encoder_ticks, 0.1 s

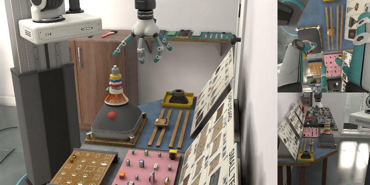R joints -21 27 106 0 47 39, 542 190 310, 0 0 -100, 95 -31 0, 73, tips 0 -45 147, 113 -37 129, 26 36 146, -26 36 147, -112 -36 129. Torso joints 809. Base. Camera 1675 -618 710, -77 52 -37, 57 82 -2
1805,2357,3256,2049,2580,2497,73,0,-45,147,113,-37,129,26,36,146,-26,36,147,-112,-36,129,809,0,0,2048

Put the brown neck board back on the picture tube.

1788,2392,3219,2048,2583,2412,74,0,-45,147,112,-37,129,26,36,146,-27,36,147,-112,-36,130,809,0,0,2048
